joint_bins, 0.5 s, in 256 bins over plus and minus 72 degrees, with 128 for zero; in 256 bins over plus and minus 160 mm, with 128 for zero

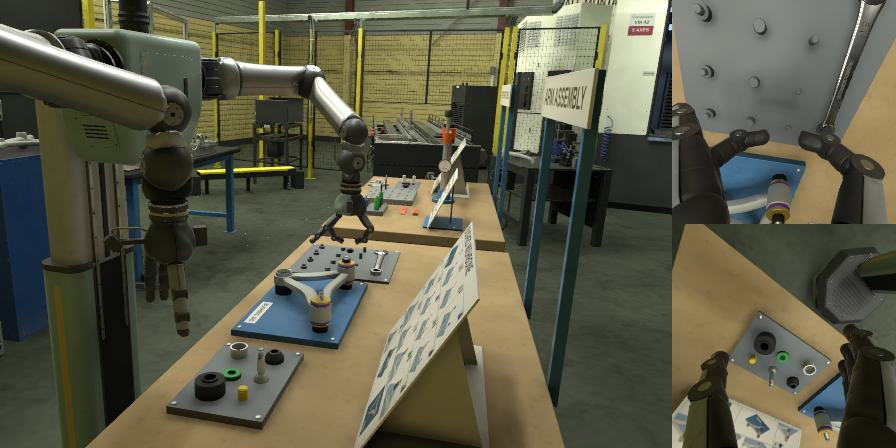R joints 116 74 -132 127 -73 -4 5, 374 -371 149, -1 0 -100, -71 71 1, 126, tips 0 -75 145, 23 74 147, 0 74 147, -23 74 147. L joints 96 58 -122 105 -62 -4 -32, 472 347 76, 1 0 -100, 98 21 1, 29, tips 0 24 129, 23 -98 133, 0 -23 130, -23 -103 129. Torso joints 856. Base. Camera 857 -1073 499, -28 93 -24, 96 29 3

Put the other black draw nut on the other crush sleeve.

128 128 128 128 128 128 128 255 128 128 128 128 128 128 128 128 128 128 128 128 123 145 129 118 129 130 186 58 128 128 128 128 128 127 128 128 128 128 128 128 127 128 128 128
